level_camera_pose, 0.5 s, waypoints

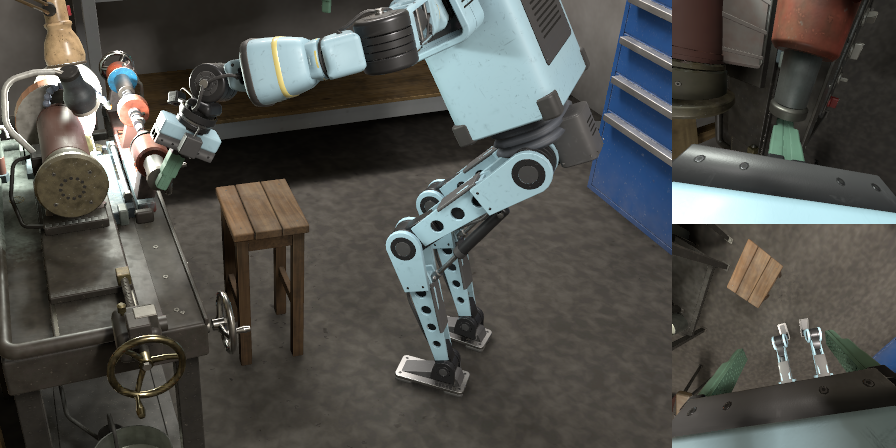R 20 620 2015, 0 100 0, 42 0 91, 110. L -295 760 1355, -47 86 -17, 81 50 30, 0. Camera 1615, 1 53 85, 100 -3 0
R505655754500600500542500591110 L426690589453586483581550530000

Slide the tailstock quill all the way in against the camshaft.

L423690598453586483581550530000
